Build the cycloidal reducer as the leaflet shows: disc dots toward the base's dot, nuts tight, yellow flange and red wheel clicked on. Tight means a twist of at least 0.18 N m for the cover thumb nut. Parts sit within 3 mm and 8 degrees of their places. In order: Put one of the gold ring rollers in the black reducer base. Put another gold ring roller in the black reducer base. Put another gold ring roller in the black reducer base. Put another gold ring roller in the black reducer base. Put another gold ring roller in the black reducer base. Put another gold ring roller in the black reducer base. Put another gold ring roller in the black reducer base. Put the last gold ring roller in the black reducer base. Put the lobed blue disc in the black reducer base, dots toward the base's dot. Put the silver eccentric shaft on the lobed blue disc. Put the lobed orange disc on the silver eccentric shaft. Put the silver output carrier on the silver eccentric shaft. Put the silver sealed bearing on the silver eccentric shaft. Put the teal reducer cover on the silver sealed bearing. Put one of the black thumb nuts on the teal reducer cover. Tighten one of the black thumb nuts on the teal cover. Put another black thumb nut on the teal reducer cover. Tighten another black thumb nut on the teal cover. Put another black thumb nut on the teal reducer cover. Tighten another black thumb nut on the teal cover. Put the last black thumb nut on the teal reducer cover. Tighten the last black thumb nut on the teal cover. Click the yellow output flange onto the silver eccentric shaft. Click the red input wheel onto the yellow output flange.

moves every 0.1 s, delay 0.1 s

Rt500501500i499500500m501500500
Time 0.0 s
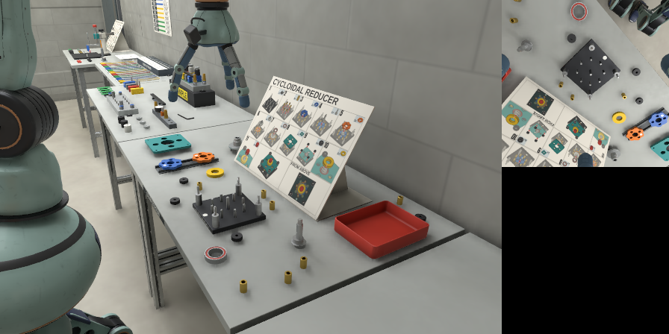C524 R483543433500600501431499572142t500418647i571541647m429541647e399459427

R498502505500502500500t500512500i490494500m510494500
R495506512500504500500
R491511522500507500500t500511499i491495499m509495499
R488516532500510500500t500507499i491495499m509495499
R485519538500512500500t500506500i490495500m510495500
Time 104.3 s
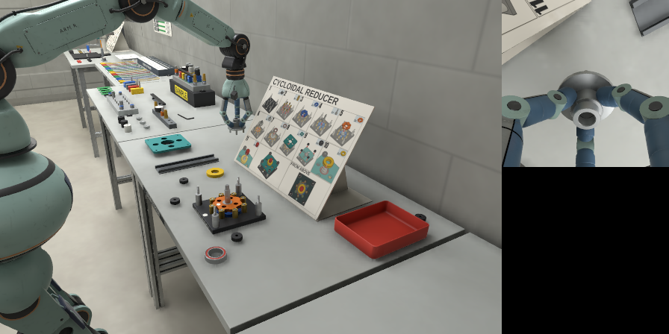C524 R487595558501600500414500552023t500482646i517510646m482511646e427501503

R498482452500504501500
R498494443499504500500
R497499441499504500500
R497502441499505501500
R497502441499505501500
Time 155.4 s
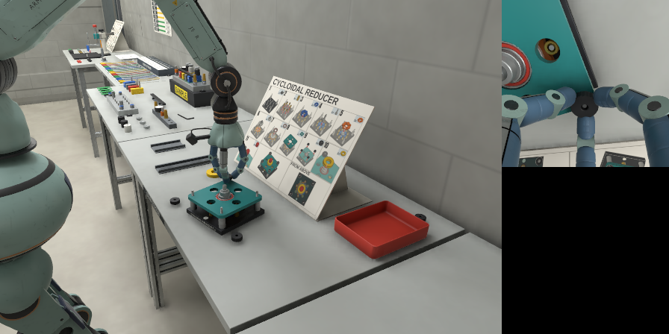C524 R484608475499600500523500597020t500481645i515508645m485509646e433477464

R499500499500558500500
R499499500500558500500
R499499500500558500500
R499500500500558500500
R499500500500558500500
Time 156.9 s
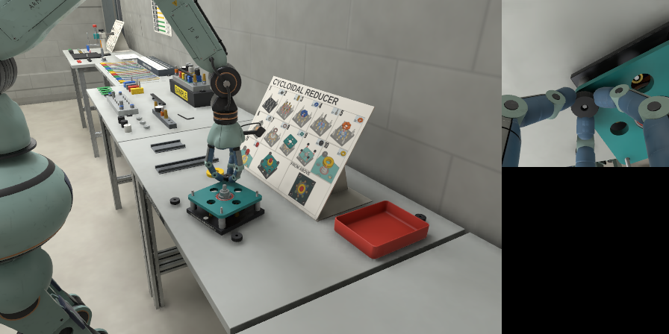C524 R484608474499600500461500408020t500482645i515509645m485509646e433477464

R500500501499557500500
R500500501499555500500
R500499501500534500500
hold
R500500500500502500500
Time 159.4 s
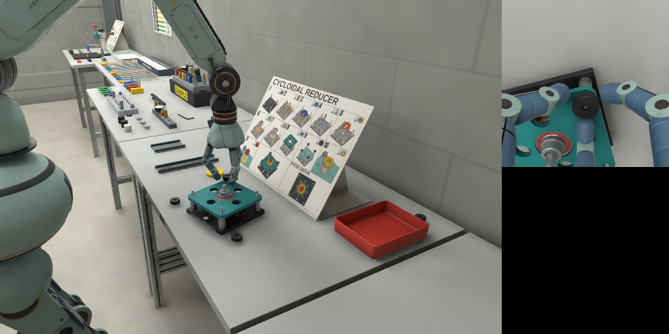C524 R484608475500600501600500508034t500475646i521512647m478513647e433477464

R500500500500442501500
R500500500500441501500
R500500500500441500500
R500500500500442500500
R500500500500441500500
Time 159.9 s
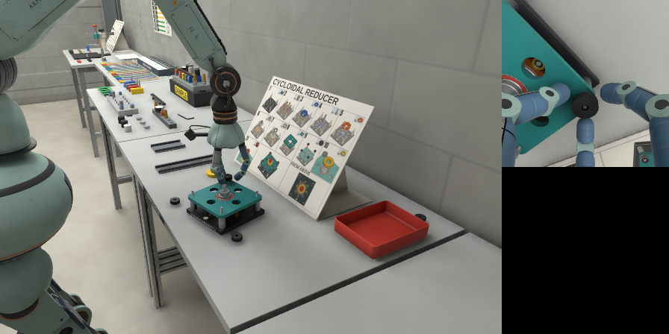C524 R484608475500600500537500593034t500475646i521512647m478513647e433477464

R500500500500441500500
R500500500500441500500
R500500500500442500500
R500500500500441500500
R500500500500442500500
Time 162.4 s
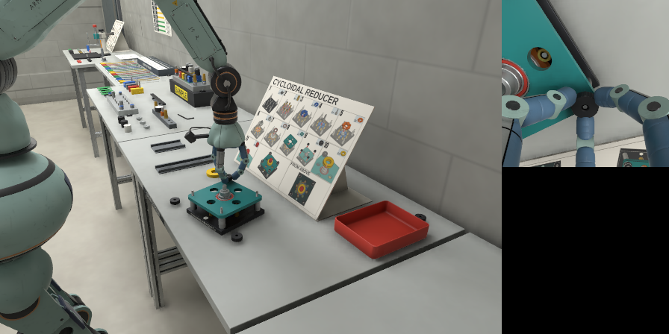C524 R484608475500600500540501592020t500482646i515509646m485509646e433477465

R500499500501559500500
R500499500500559500500
R499500500500559500500
R499499500500559500500
R500499500500558500500
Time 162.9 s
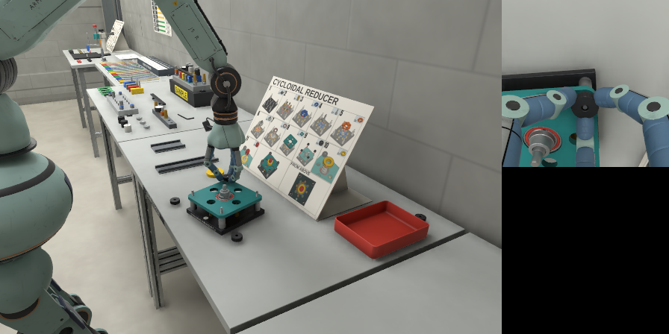C524 R484608475499600500600500504020t500482646i515509646m484509646e433477464

R500500500500558500500
R499499500500559500500
R499499500500559500500
R499500500499558500500
R499500500499559500500
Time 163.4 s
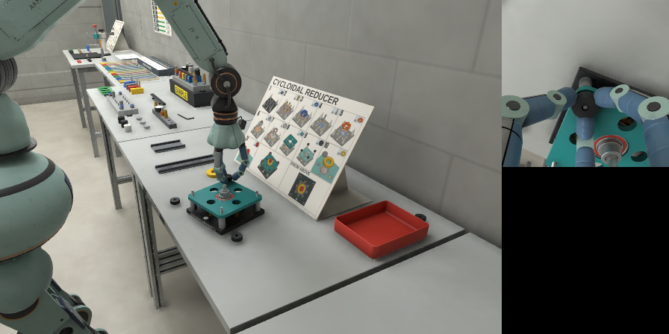C524 R484608475499600500549501413020t500482646i515509646m485509646e433477464

R500499500500559499500
R500499500500558499500
R499500500500558500500
R499500500500559500500
R500499500500559500500
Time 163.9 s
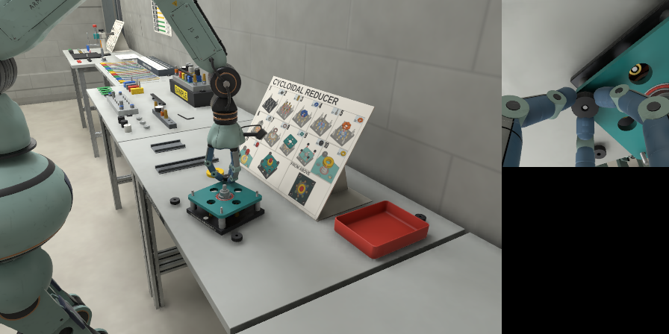C524 R484608475500600500444500417020t500482646i515509646m485509646e433477464

R500499500500555500500
R500500500500534500500
R500500500500512500500
Rt500512495i485491492m515491492
Rt500509496i488493494m512493494
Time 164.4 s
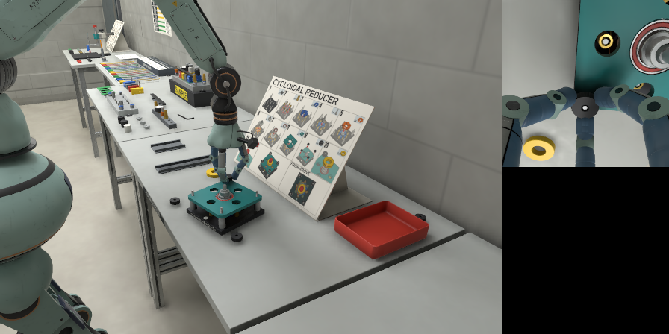C524 R484608475500600500405500467020t500482646i515509646m484509646e433477464

Rt500507497i491495496m509495496
R500499500500498500500t500503499i497498499m503498499
R500499500500495500500t500499500i501500500m499500500
R500500500500488500500t500497500i503501500m498501500
R500500500500479500500t500496499i504502499m497502499
R500500500500463500500
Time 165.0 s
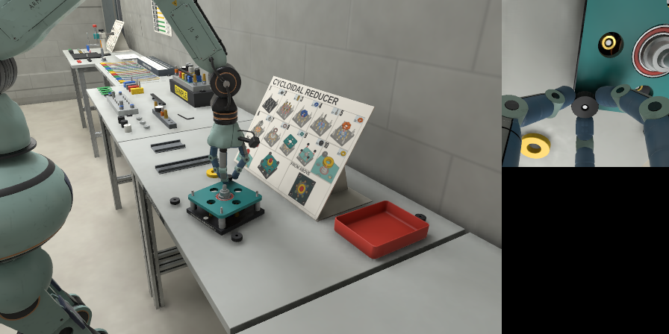C524 R484608475500600500409500459024t500480646i517510646m482509646e433477464

R500500500500449500500t500498500m498502500
R500500500500443500500t500498501i502501501m498502501
R500500500500442500500t500498501i502501501m498501501
R500500500500442500500m498501501
R500500500500442500500
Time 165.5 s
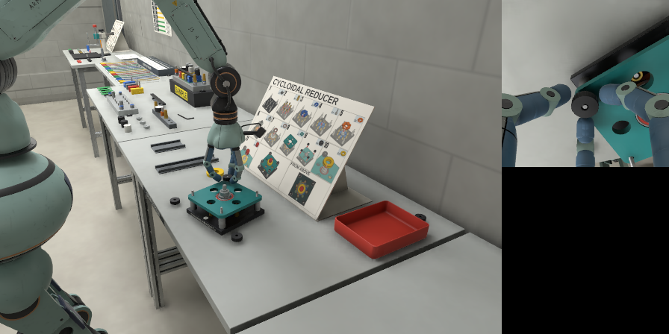C524 R484608475500600500477500403032t500476646i521512646m480512646e433477464

R500500500500441500500t500499500
R500500500500441500500
R500500500500442500500
R500500500500442500500
R500500500500442500500i501500500
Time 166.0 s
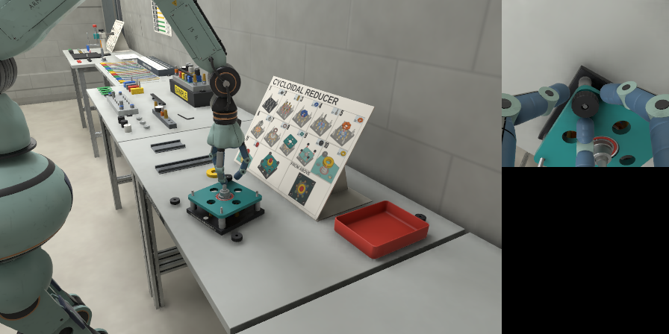C524 R484608475500600500577500437034t500475646i521512646m478512647e433477464

R500500500500441501500
R500500500500441501500
R500500500500442500500
R500500500500441500500
R500500500500442500500
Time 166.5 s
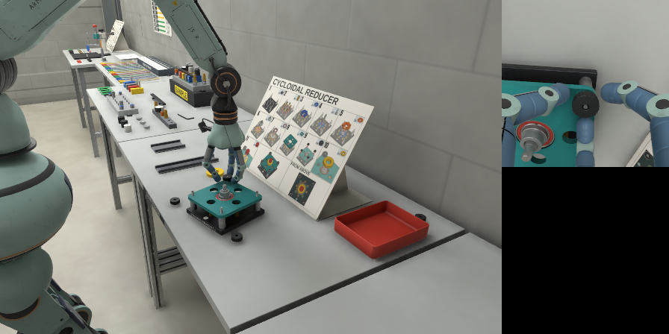C524 R484608475500600500591500541035t500475646i522512646m478512647e433477464

R500500500500442500500
R500500500500441500500
R500500500500441500500
R500500500500442500500
R500500500500442500500
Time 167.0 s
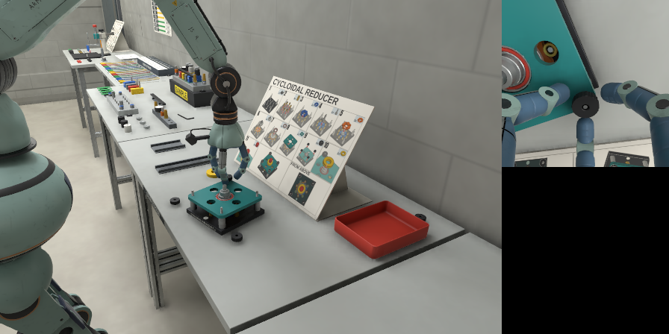C524 R484608475499600501504500600035t500475646i522512646m478512647e433477464

R500500500500441500500
R500500500500441500500
R500500500500441499500
R500500500500442499500
R499500500500447500500
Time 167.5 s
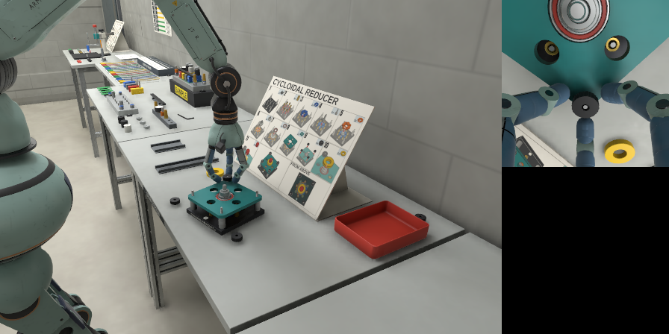C524 R484608475500600500412500548035t500475646i522512646m478512647e433477464

R500500500500466500500
hold
R500500500
hold
Rt500504500i496498500m505497500
R500500500500502500500
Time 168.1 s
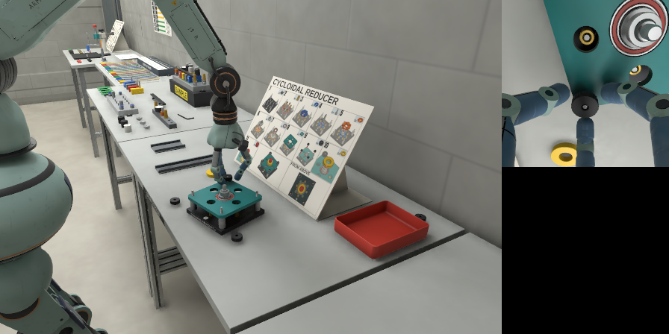C524 R484608475500600501400500498035t500475646i522512646m478512647e433477464

R500500500500504500500t500504500i496498500m505497500
R500500500500511500500t500504500i496498500m504498500
R500500500500521500500t500501500i498499500m503499499
R500500500500538500500t500505498i493496497m509495496
R500500500500552500500t500510495i487493493m514491492
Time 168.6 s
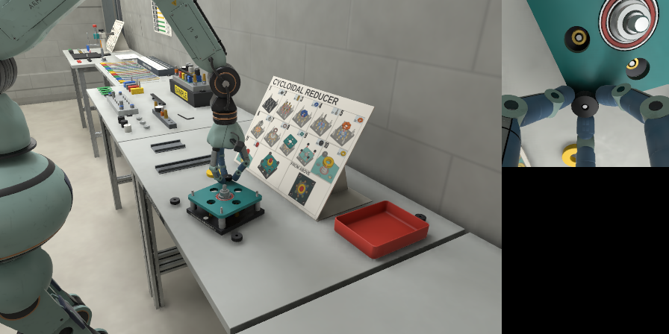C524 R484608475500600501401500516024t500480647i517510647m484510647e433477464

R500500500500557500500t500511495i486493492m514489491
R500499500500558500500t500512494i485492491m515489490
R500499500500559500500t500513494i484491491m517488489
R500499500500559500500t500514493i483491490m518487488
R500499499500559500500
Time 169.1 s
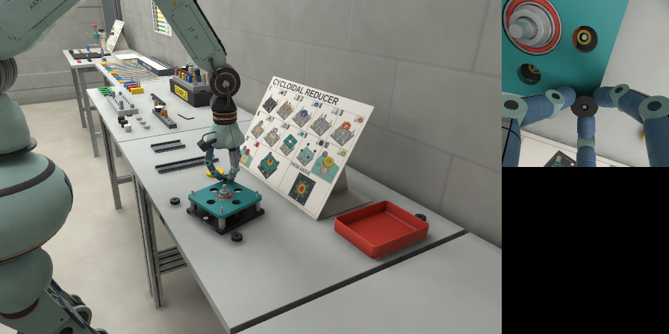C524 R484608475500600500464500593020t500481645i515508645m485509646e433477464

R499499499500559500500m517487489
R499499500501559500500
R499499500501558500500
R499499499500559500500
R499499500500558500500
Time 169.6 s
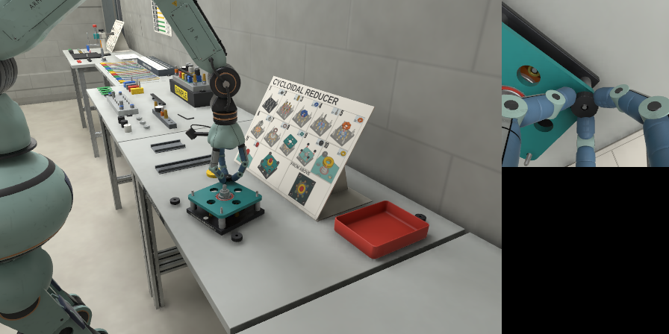C524 R484608475500600500569500573020t500482645i515509645m485509646e433477464

R499499500500559500500
R499499500501558500500
R499499500501559500500
R499498500500559500500
R499499500500559500500
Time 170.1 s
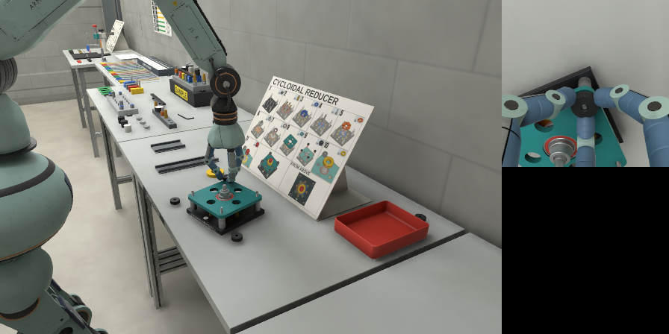C524 R484608475500600500596500471020t500482645i515509645m485509646e433477464

R499499500500558500500
R499498500500559500500
R499498501500558500500
R499499501500558500500
R499499501500559499500
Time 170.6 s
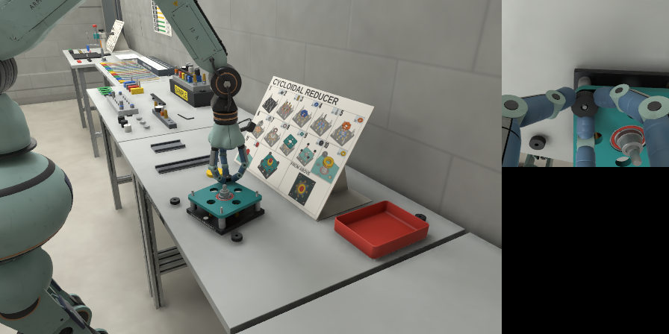C524 R484608474499600500517500402020t500482645i515509645m485509646e433477464

R499498501500559499500
R499498501500558500500
R500498501500558500500
R500498501500555499500
R500498501500535499500
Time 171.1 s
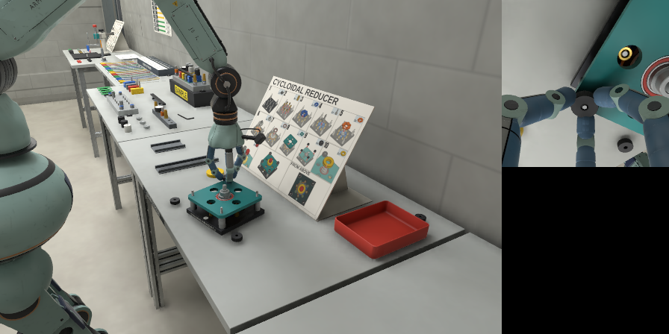C524 R484608475499600500420499441020t500481645i515508645m485509646e433477464

R500498500500512500500
hold
Rt500511495i487493493m514488491
Rt500509496i490495495m511489493
hold
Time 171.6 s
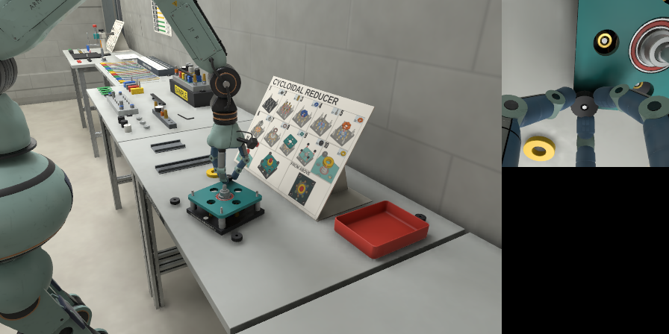C524 R484608475500600500405500468020t500481645i515509645m485509646e433477464

hold
R500497501
hold
Ri488493494m513490492
Rt500512494i486492492m515489490
Rt500513494i484491491m516488489
R500497500500499500500t500507497i492495496m508493495
R500497500500498500500t500499500i500501500m500500501
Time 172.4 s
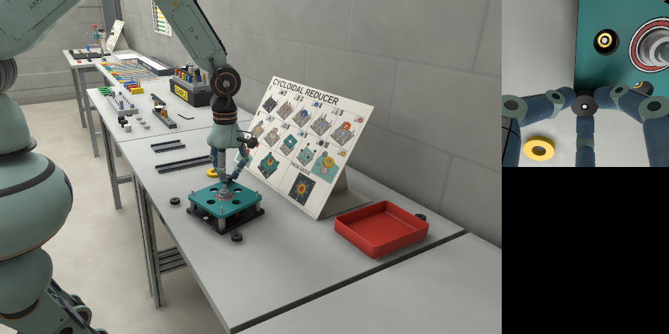C524 R484608475500600500405500468020t500481646i516509646m485508646e433477464

R501497500500492500500t500498500i502501500m498501500
R500497501500484500500t500496500i504502500m496502500
R500499500500471500500t500496500
R500500500500455500500t500498500
R500500500500445500500t500499500i502501500m497502500
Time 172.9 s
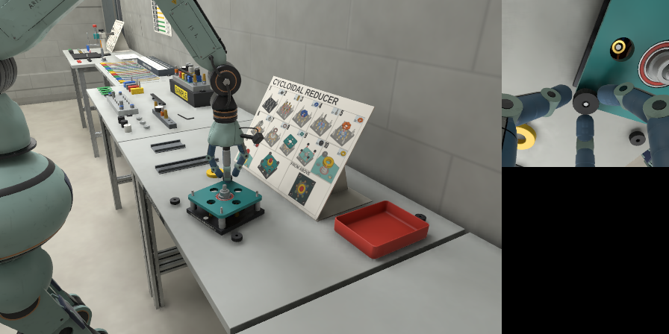C524 R484607475500600500422500437029t500477646i519511646m481510647e432476464

R499500500500442501500t500499500i502501500
R499500500500441501500t500499501
R500500500500442500500t500499501i501501501
R500500500501441500500m499501500
R500500500500442500500t500499500
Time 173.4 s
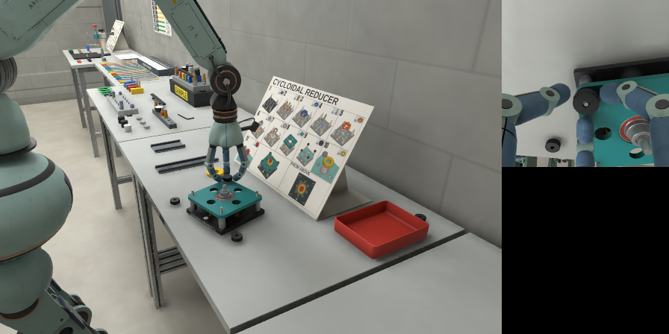C524 R484607475500600500521500402034t500475647i522512646m479512647e432476464

R500500500500441500500
R500500500500442501500
R501500500500442501500
R501500500500442500500
R500500500500442500500
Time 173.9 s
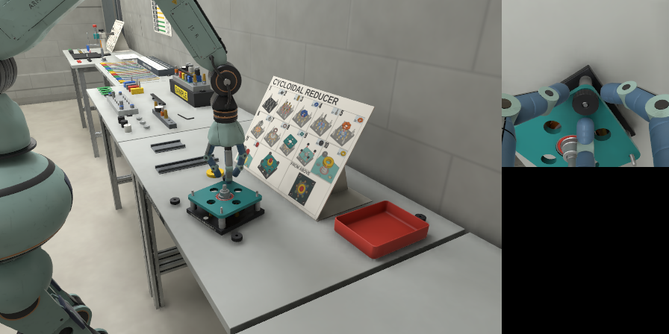C524 R484607475499600500597500476035t500474647i522513647m478513647e433476464

R499500500500442500500
R500500500500442501500
R500500500500441501500
R500500500500442500500
R500500500500442500500
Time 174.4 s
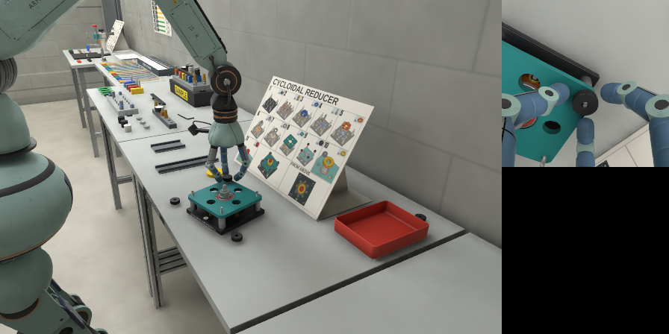C524 R484607475499600500565500576035t500474647i522513647m478513647e433476464

R500500500500441500500
R500500500500441500500
R500500500500441500500
R500500500500442500500
R500500500500442500500
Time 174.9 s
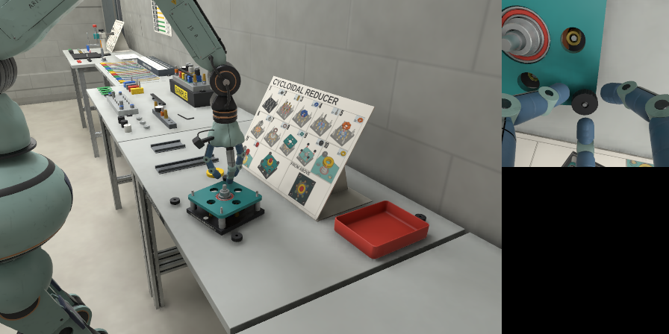C524 R484607475500600500460500592035t500474647i522513647m478513647e432476464

R500500500500442500500
R500500500500442500500
R500500500500441500500
R500500500500455500500
R500500500500478500500
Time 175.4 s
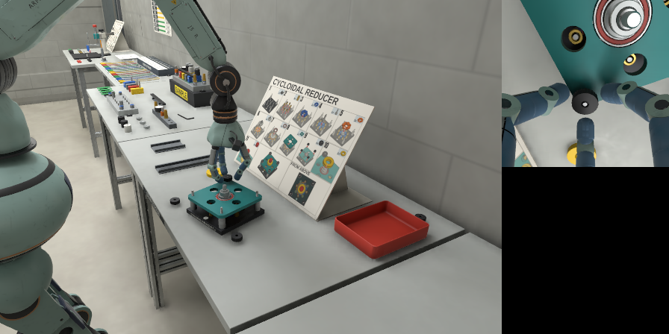C524 R484607475500600500400500508035t500474647i522513647m478513647e433476464

hold
hold
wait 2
R500501500
hold
R500501500
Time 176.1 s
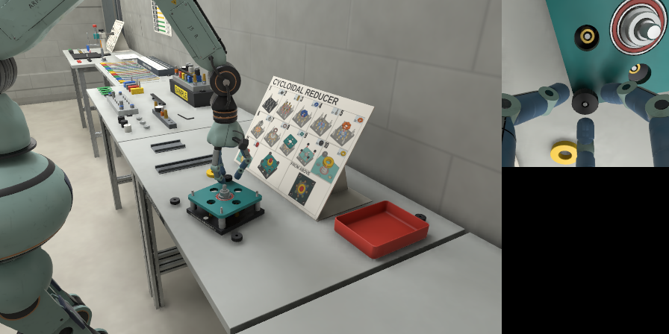C524 R484607475500600500400500497035t500474647i522513647m478513647e433476464

hold
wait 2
R500501500500502500500t500505500i495497500m504497500
R500502500500504500500
R500502500500511500500t500505500i495497500m504497500
R500501500500521500500t500505500i496498500m505498500
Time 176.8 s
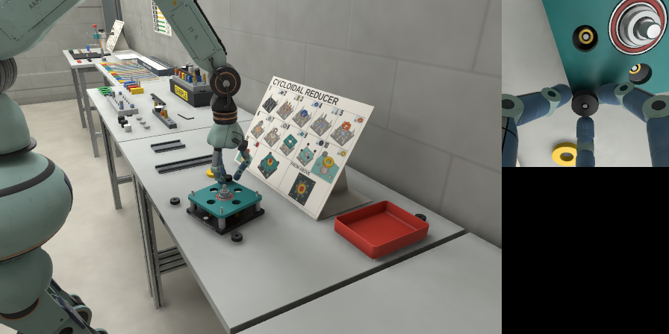C524 R484608475500600500400500500029t500478647i519511647m480511647e433477464

R500500500500536500500t500504498i494496497m506497497
R500500500500550500500t500509496i487493493m512494494
R500500500500556500500t500511494i483492491m514492492
R500499500500557500500t500513494i482491490m515491492
R500499500500557500500t500514493i480490488m517489490
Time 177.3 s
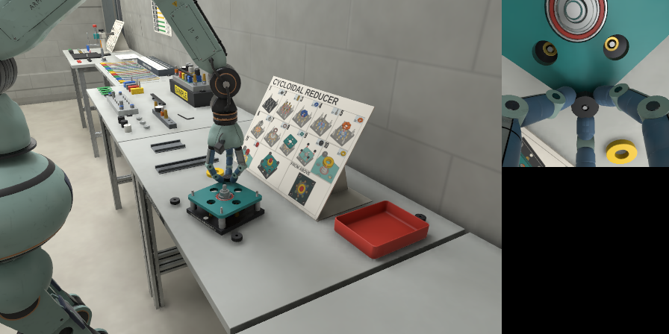C524 R484609475500600500426500567021t500481646i516508646m485509646e433477464

R500499500500557500500
R500499500500558500500
R500499500500557500500
R500499500500556500500
R500499500500557500500
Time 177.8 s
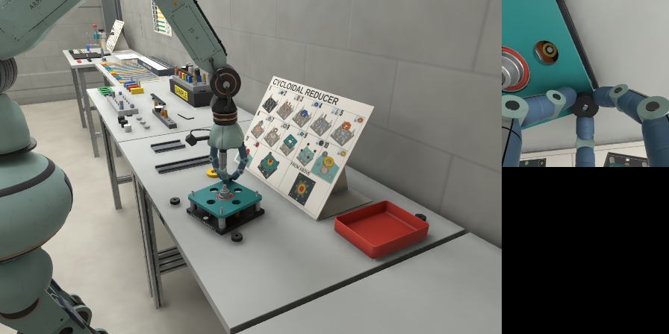C524 R484609475500600500525500597020t500482646i515508646m484509646e433477464

R500499500500558500500
R500499500500557500500
R500499499500556500500
R500499499500557500500
R499499500500557500500
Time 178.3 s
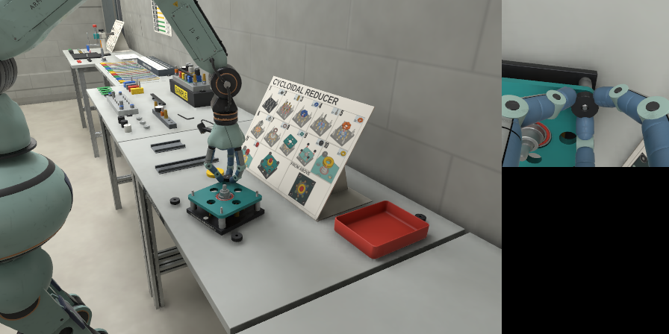C524 R484609475499600500597501525020t500482646i515508646m485509645e433477465

R499498500500557500500
R499498500500557499500
R499499500500557499500
R499499500500557500500
R500498500500557500500
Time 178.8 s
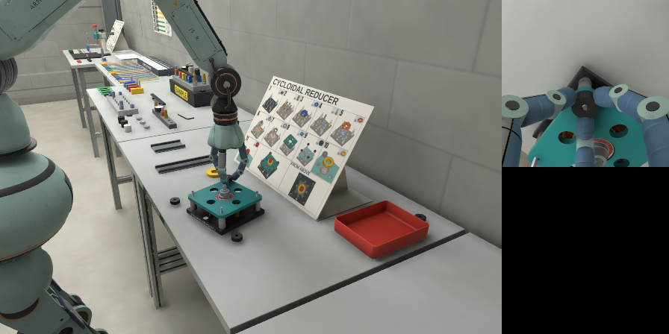C524 R484609475500600500567500426020t500482645i515508646m485509646e433477464

R500498500500557500500
R499499500500557500500
R499499500500557500500
R500498500500553500500
R500498500500534500500
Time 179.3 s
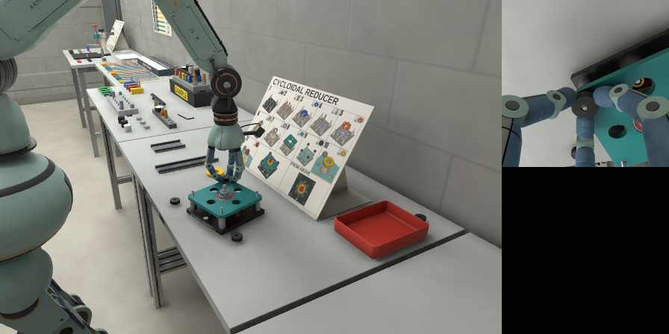C524 R484609475499600500467500406020t500482645i515508646m485509646e433477464

hold
Rt500511495i484492491m514492492
Rt500509496i487493493m511493494
hold
Rm512493494
hold
R500497501
hold
Rt500510496i485492492m513492493
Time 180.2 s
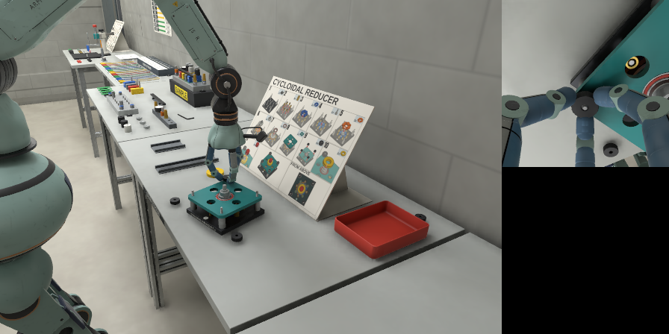C524 R484608475499600500441500419020t500482646i516509646m484509646e433477464

Rt500512495i483491491m515491492
Rt500513494i481490489m517490490
Rt500506497i490495495m509495496
R499497500500498500500t500499500i500499500m500499500
R499497500500492500500t500497500i502501500m498501500
R500498500500484500500t500496500i503502500m496502500
R500499500500472500500t500496499i503502499
R500500500500458500500t500497500m497502500
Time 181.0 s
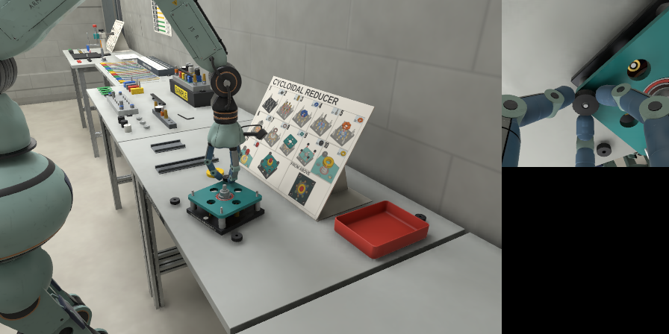C524 R484608475499600500451500413025t500479646i518510647m482510646e433477464

R499500500500449500500i503502500
R499500500500447500500t500498501m498501500
R500500500500446500500
R500500500500445500500m499501500
R500500500500445500500i501500500
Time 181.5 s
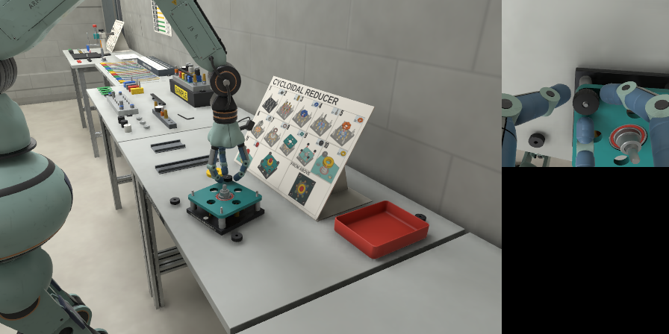C524 R484608475500600500540500408033t500476646i521512646m479512646e433476464

R500500500500445501500
R500500500500445501500
R500500500500446500500
R500500500500446500500
R500500500500446500500
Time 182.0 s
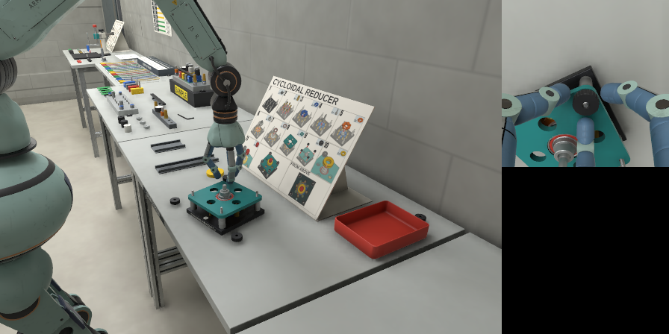C524 R484608475500600500599500488034t500475646i522512646m478513646e433476464

R500500500500445501500
R500500500500445501500
R501500500500446500500
R500500500500445500500
R500500500500458500500
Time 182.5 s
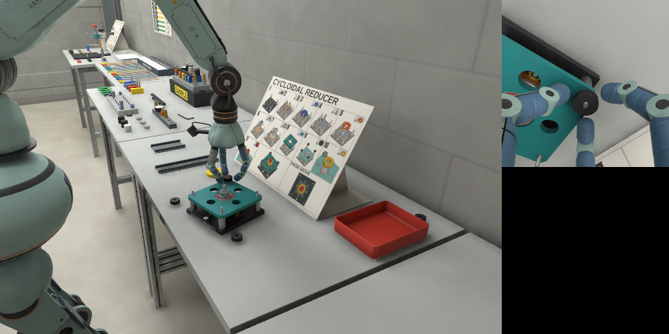C524 R484608475500600500561500580034t500475646i522512646m478513646e433477464

R500500501500479500500
hold
R500500500
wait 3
R500501500
R500502500
